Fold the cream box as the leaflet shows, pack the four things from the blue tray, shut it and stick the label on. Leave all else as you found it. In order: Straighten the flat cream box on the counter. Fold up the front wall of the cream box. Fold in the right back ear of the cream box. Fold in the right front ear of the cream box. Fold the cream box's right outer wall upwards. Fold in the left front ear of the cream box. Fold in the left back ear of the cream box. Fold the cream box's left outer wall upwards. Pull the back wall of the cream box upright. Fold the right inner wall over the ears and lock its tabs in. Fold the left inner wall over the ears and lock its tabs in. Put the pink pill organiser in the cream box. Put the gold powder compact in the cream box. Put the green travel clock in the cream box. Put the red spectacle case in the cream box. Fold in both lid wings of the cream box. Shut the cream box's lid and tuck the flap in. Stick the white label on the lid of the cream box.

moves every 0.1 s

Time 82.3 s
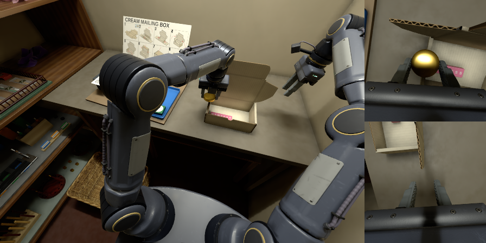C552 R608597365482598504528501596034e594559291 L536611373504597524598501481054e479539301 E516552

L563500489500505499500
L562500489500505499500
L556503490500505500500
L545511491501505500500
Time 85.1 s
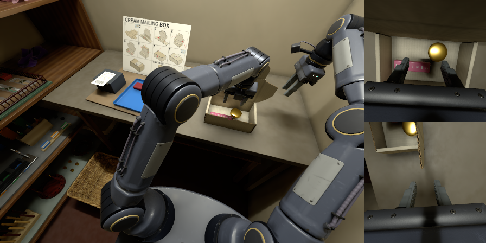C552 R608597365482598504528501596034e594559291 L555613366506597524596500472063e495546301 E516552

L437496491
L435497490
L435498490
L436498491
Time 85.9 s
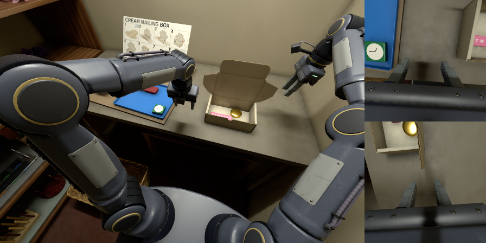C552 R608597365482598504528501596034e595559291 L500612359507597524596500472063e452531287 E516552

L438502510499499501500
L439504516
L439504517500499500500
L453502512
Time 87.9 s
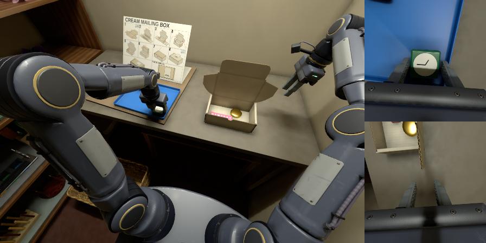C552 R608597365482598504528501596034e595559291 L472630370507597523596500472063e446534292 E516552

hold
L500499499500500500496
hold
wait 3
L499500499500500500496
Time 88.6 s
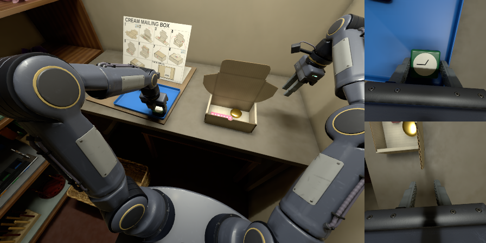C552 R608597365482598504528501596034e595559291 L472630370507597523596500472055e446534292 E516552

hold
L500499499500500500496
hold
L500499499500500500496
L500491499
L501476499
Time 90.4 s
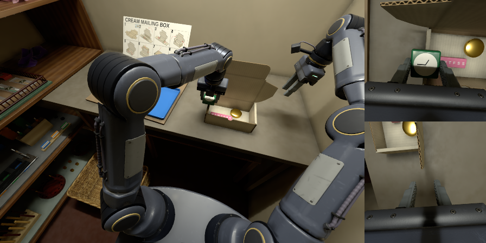C552 R608597365482598505528501596034e594559291 L535612370506597522596501472054e480538299 E516552

L541512511
L528524507
L514533504
L504538502
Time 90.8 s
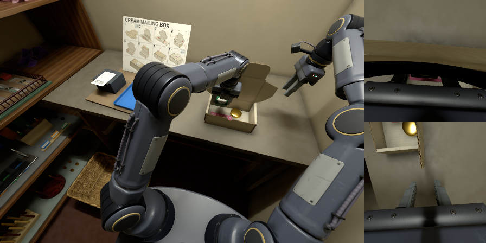C552 R608597365482598505528501596034e594559291 L548622374506597523596500472054e491546305 E516552

L499535500
L498525499
L499514499
hold
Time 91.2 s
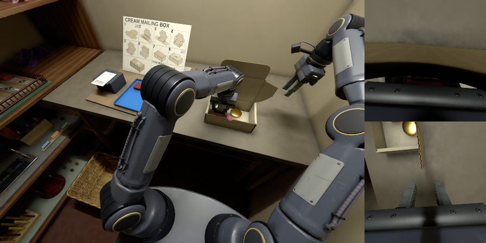C552 R608597365482598504528501596034e594559291 L548634374507597523596500472054e494548307 E516552

hold
L498500499500500500510
L498500499500500500509
hold
L499500500
hold
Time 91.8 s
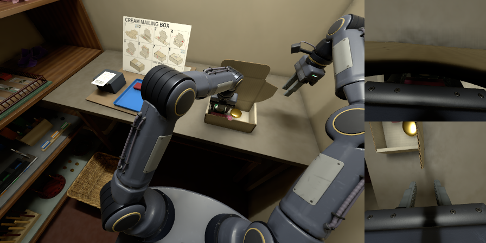C552 R608597365482598504528501596034e594559291 L548634374507597523596500471063e494548307 E516552

hold
L499496499
L499478499
L498460499
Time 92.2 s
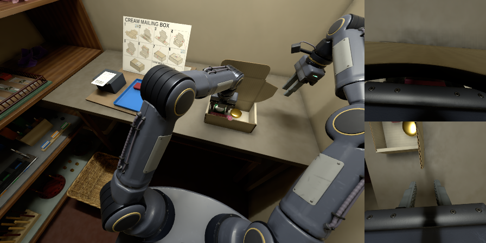C552 R608597365482598504528501596034e594559291 L548631374506597523596500471063e493548306 E516552

L494453499500503500500
L487459500500507501500
L469473502499517503500
L452487503498526504500
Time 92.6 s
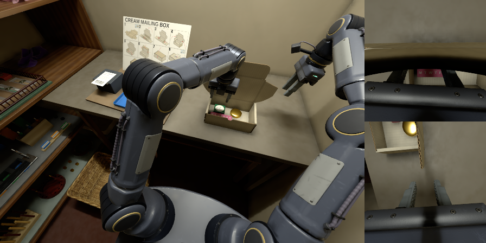C552 R608597365482598504528501596034e594559291 L541614374508597521591502459063e484543305 E516552

L441495504497532505500
L438497504497534506500
L437497505497534506500
L439498508497533505500
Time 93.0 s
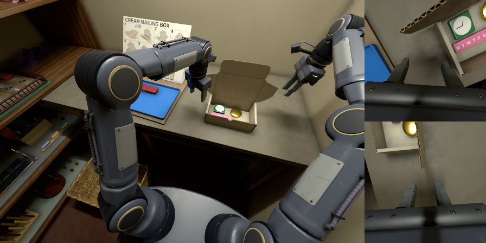C552 R608597365482598504528501596034e595559291 L515612376509599513560505420063e465539306 E516552

L441499516498529504500
L443500524498525504500
L445500529498523504500
L444501531498522504500e491513520
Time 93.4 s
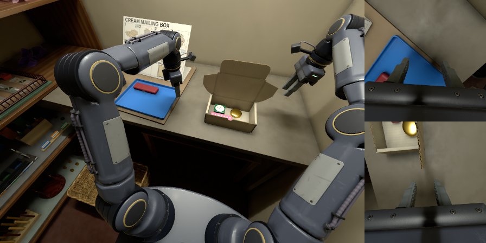C552 R608597365482598505528501596034e595559291 L490612386507600506524505403063e455542311 E516552

L445500531499521504500
L446500530499521504500
L445500531499521503500
L446501531499521503500
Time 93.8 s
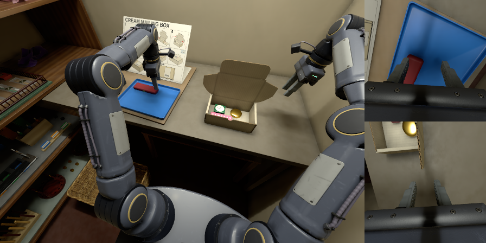C552 R608597365482598505528501596034e595559290 L466612400504600502492503400063e450550321 E516552

L447501530499521504500
L449500528499520504500
L468499517499513502500
L488499506
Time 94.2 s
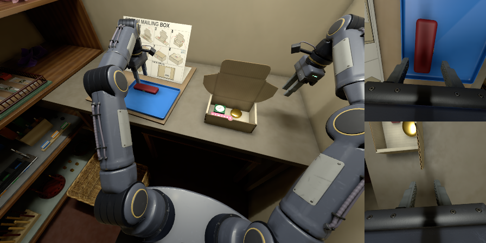C552 R608597365482598504528501596034e595559290 L446613411500600499465499406063e447563333 E516552

hold
hold
hold
hold
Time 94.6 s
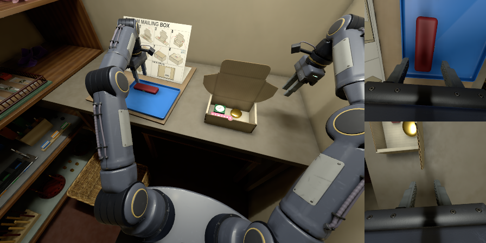C552 R608597365482598504528501596034e595559290 L446613411500600500465500406063e447564333 E516552

L502505499501500500509
L503511498
L504513498
L504513499
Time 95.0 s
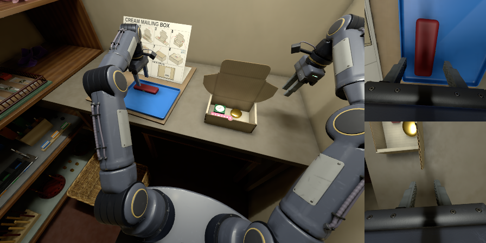C552 R608597365482598504528501596034e595559290 L447618411500600500465500406072e447562332 E516552

L504513499
L503514498
L502515498500501500500
L501517498
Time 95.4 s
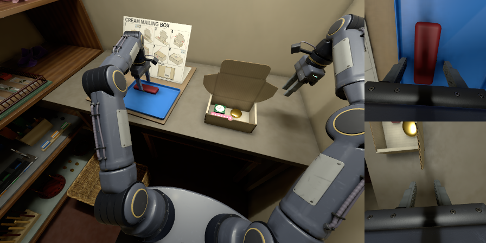C552 R608597365482598504528501596034e595559290 L448624411500600500464500407072e446562332 E516552

L501519499
L500519499
L500512499
hold
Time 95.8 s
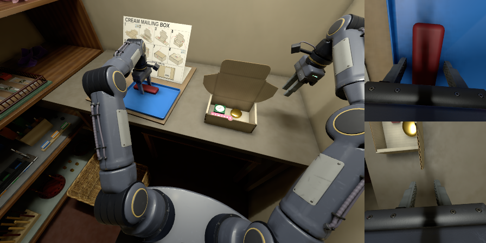C552 R608597365482598504528501596034e595559290 L449631411500600500464500407072e446563333 E516552

L500499499
hold
L500499499500500500496
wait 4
L500499499500500500496
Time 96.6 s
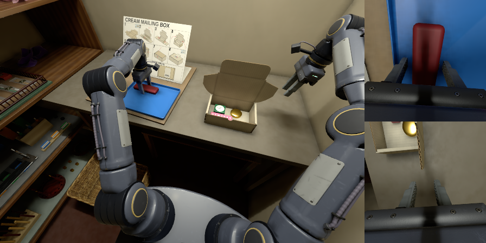C552 R608597365482598504528501596034e595559290 L449631411500600500464500407064e446563333 E516552

hold
L500499499501500500496
hold
L500499499500500500496
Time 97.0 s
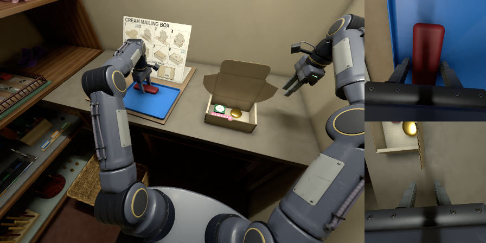C552 R608597365482598504528501596034e595559290 L449631411500600501464501407056e446563332 E516552

hold
L500499499500500500496
hold
L500499499500500500496
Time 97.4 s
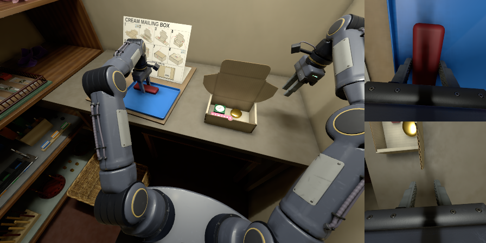C552 R608597365482598504528501596034e595559290 L449631411500600500464500407050e446563333 E516552

hold
L500500499500500500496
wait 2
L500497499
L500484498
L504470496
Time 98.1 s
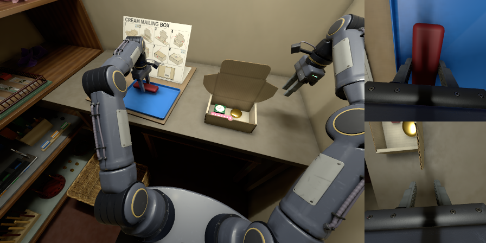C552 R608597365482598504528501596034e595559290 L449627411500600500464500407049e446563332 E516552

L515469488500499500500
L528477480
L541485472500499500500
L551490466500498500500
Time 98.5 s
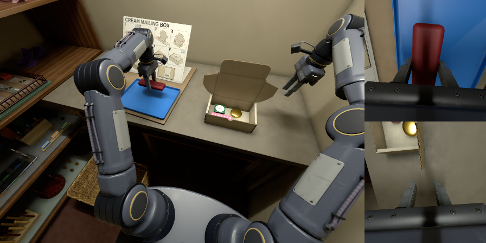C552 R608597365482598504528501596034e595559290 L463618401500600500466500406049e449554325 E516552

L554492463500498500500
L553492463
L553492464500499499500
L554492464500498499500
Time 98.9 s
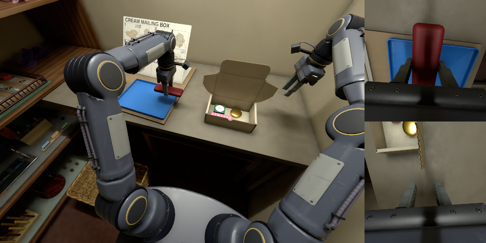C552 R608597365482598504528501596034e595559291 L486615386500600501468501405049e454545316 E516552

L555492464500498500500
L554493466
L556495470500499500500
L558498474e530501498
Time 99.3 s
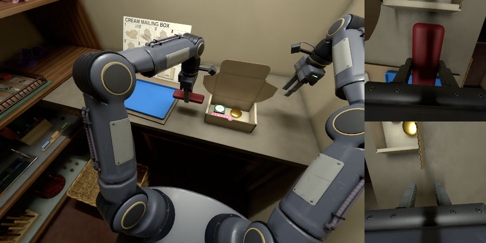C552 R608597365482598504528501596034e595559291 L511613373499600501470501405049e462542311 E516552

L561499477499499499500
L561499480
L561499481
L560501481
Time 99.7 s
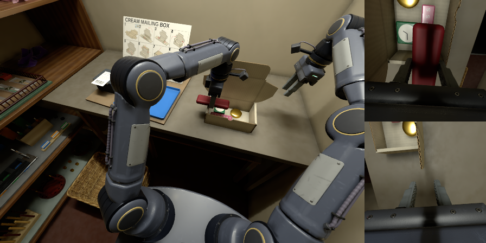C552 R608597365482598504528501596034e594559291 L538613364499600500471500404049e478545312 E516552

L550507484501499500500
L538516488
L521527493
L506534497500500499500
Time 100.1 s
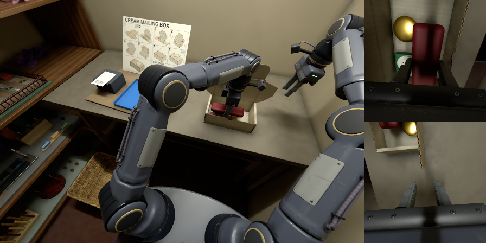C552 R608597365482598504528501596034e594559291 L552622360499600500472500404049e490551313 E516552

L499529499
L499520500
L499509500
hold
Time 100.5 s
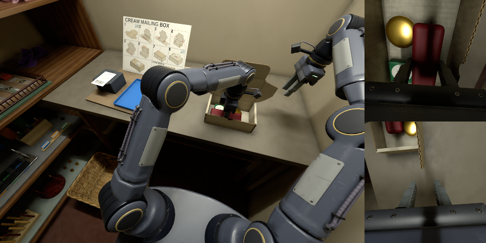C552 R608597365482598504528501596034e594559291 L552630360500600500472500404050e491552315 E516552

hold
hold
hold
L498499500
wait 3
L499499499500500500510
L499499499500500500509
hold
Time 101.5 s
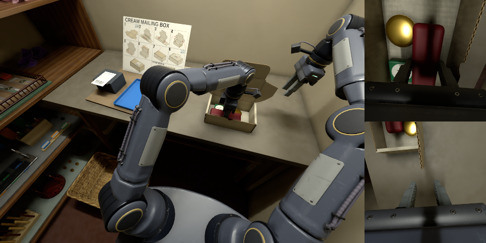C552 R608597365482598504528501596034e594559291 L552630360499600500472500404049e490552315 E516552

hold
hold
hold
L498488500
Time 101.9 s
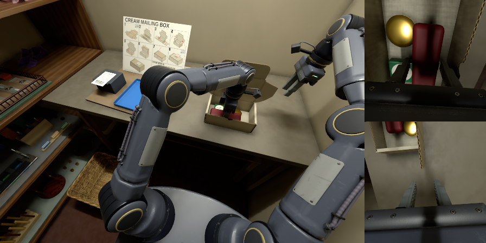C552 R608597365482598504528501596034e594559291 L552629360499600500472500404058e490552315 E516552

L498466500
L493453501499500497500
L484456505498500493500
L470468512497500487500
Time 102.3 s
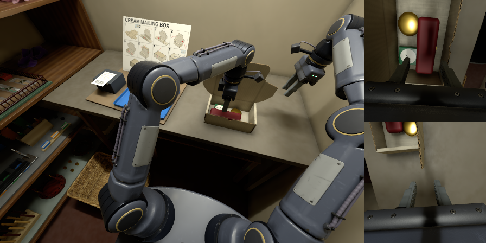C552 R608597365482598504528501596034e594559291 L547612362507600499472501404058e485548313 E516552

L456476517496501482500
L447480521495501478500
L445481522494501477500
L448482524494500477500
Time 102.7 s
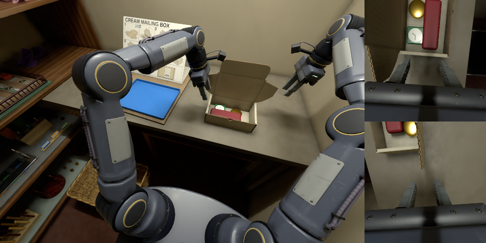C552 R608597365482598504528501596034e595559291 L525603371538592491471503404058e459543313 E516552

L454483526495500479500
L469487536497500484500
L493495547498501492500
L505501542
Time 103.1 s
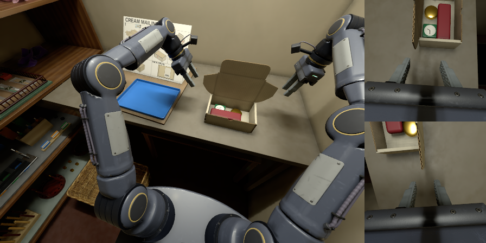C552 R608597365482598505528501596034e595559291 L516599389556582487471504404058e451550322 E516552

L505503521500500500500
hold
hold
hold
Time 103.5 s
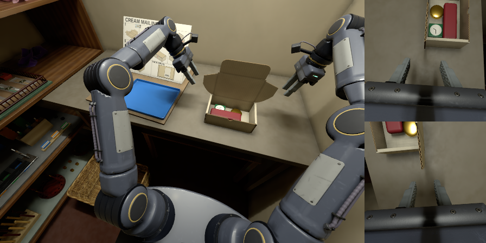C552 R608596365482598505528501596034e595559290 L516599391556582487471505404058e454554326 E516552

hold
hold
L501499499
hold
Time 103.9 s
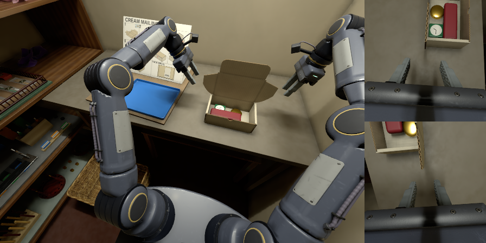C552 R608597365482598504528501596034e595559290 L517599391555582487471505404058e454554326 E516552

hold
L500500499
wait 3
Le493506505
Le487510508
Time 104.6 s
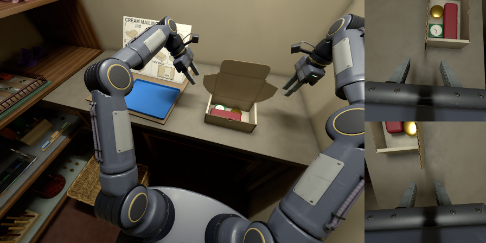C552 R608597365482598504528501596034e595559291 L517599391555582487471504404058e453555327 E516552

Le487511509
Le489511508
Le490512508
Le491513508
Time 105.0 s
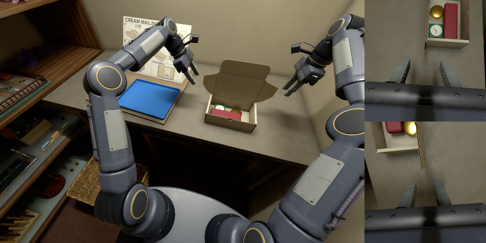C552 R608597365482598504528501596034e595559290 L517599391555582487471505404058e447559330 E516552

Le491513509
Le491514509
Le493514509
hold
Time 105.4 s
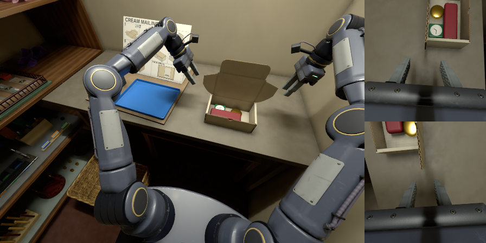C552 R608597365482598504528501596034e595559290 L517599391555582487471504404058e443565333 E516552

hold
R492502499502500500496 L506501497500500499471
R484504501504500499500 L513503495
R481504502504500499500 L518505493
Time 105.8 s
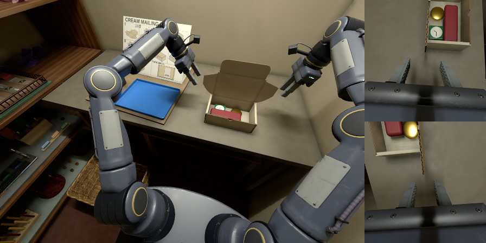C552 R605598365482598507528498596034e595556287 L520600391556582487472505404058e444565334 E516552

R480505504 L519506493499500500500e507506505
R481506504 L518506494
R484504504 L514504495
R490502501 L508502495
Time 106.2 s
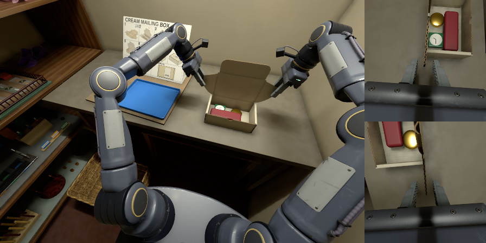C552 R597600367483598509528497596030e593554286 L527603388556582486472504404029e446566335 E516552

R497500499 L502500498
hold
hold
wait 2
L499499498
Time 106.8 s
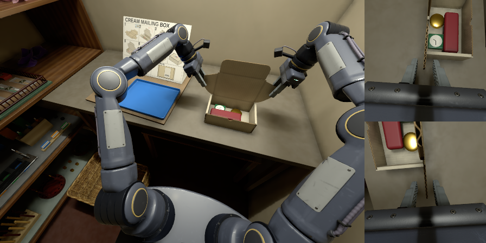C552 R596600368483598509528497596030e593554286 L528603388556582486472504404029e447566335 E516552

hold
hold
hold
R500499499501500500470 L500499499501500500470
hold
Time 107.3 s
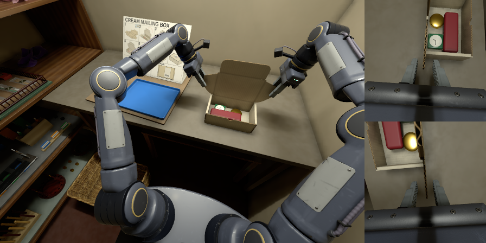C552 R596600368483598509528496596030e593554285 L528603388556582487472504404029e446566335 E516552

R500499499500500500500
hold
R499500499
hold
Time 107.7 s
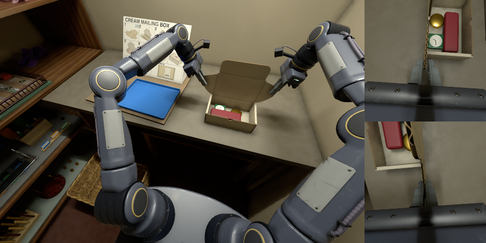C552 R596600368482598509529496596002e593554286 L528603388556582487472504404003e446566335 E516552

hold
hold
R498500496500508500500 L499499496500491500500
R495500491500523501500 L498499490500477499500
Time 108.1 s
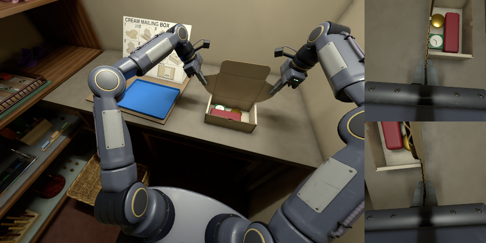C552 R596600367483598510533496594002e593553284 L528603387557582490476504403002e445565333 E516552

R492500487500534501500 L498500485500466499500
R490500486500537501500 L500500483499463498500
R489500488500537501500 L503499484499463499500
R488500491500537501500 L505499485500464499500
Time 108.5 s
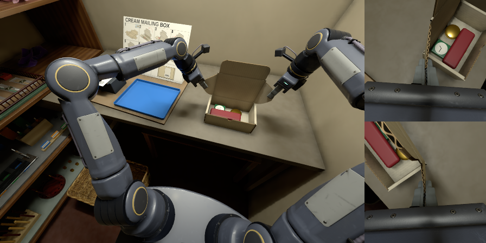C552 R593601362488598519576497565002e590544273 L528603382556580520530503405002e437549317 E516552

R487500493500537501500 L507499486500464499500
R486500493500536501500 L509500487499465500500
R485500495500537501500 L510500488499464499500
R484500497500538502500 L512500489499463499500
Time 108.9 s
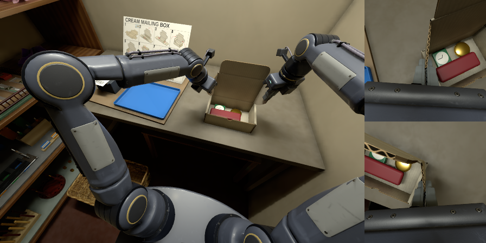C552 R587601360498597523599498515002e585539268 L531604376539579547576501435002e447538304 E516552

R484500499501536502500 L512499491500465499500
R485501499503533501500 L512500492502467498500
R488504496508525500500 L509503491508474496500e527498495
R491508491516514497500 L503507489516486494500
